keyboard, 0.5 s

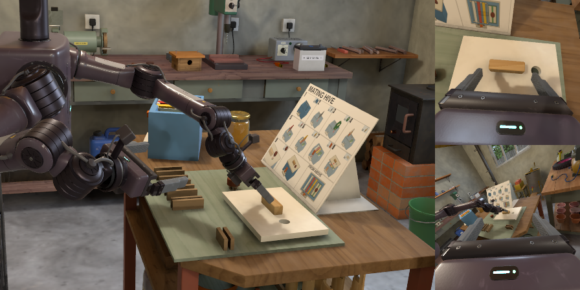R -88 420 1134, 62 15 77, 70 34 -63, 110. L 169 694 1690, 63 74 22, 33 0 -94, 110. Base. Camera 792, 2 31 95, 100 -5 0

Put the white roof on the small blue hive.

L> d26 f31 w13
